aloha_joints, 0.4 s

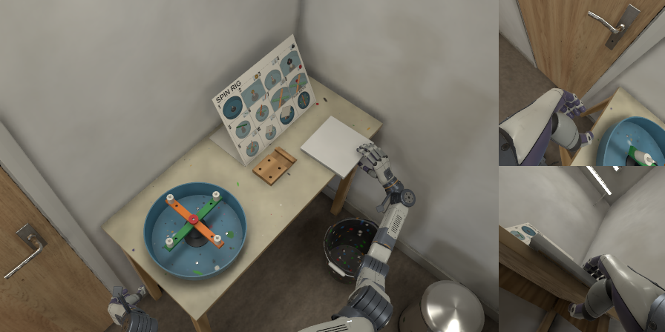R joints 12 34 74 58 114 -72 -95, 418 -745 -15, 98 -9 -19, 19 -2 98, 63, tips 15 9 124, 21 87 125, 4 87 125, -13 86 122, -28 87 109. L joints 115 55 -96 113 -103 71 -42, 589 175 161, 38 -67 -64, -56 -72 42, 40, tips 15 -19 124, 21 -74 125, 4 -75 125, -12 -75 122, -28 -77 109. Torso joints 486. Camera 88 241 1470, 35 -39 -85, -74 -67 0
[2.001, 0.959, -1.681, 1.968, -1.791, 1.242, -0.734, 0.42, 0.015, -0.019, 0.124, 0.021, -0.074, 0.125, 0.004, -0.075, 0.125, -0.012, -0.075, 0.122, -0.028, -0.077, 0.109, 0.207, 0.588, 1.287, 1.012, 1.984, -1.253, -1.660, 0.65, 0.015, 0.009, 0.124, 0.021, 0.087, 0.125, 0.004, 0.087, 0.125, -0.013, 0.086, 0.122, -0.028, 0.087, 0.109, 0.486]

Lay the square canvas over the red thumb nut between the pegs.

[2.002, 0.959, -1.680, 1.968, -1.790, 1.242, -0.734, 0.42, 0.015, -0.019, 0.124, 0.021, -0.073, 0.125, 0.004, -0.075, 0.125, -0.012, -0.075, 0.122, -0.028, -0.077, 0.109, 0.301, 0.598, 1.350, 0.873, 2.093, -1.380, -1.788, 0.57, 0.015, 0.014, 0.125, 0.021, 0.084, 0.125, 0.004, 0.084, 0.126, -0.013, 0.086, 0.121, -0.027, 0.083, 0.109, 0.486]
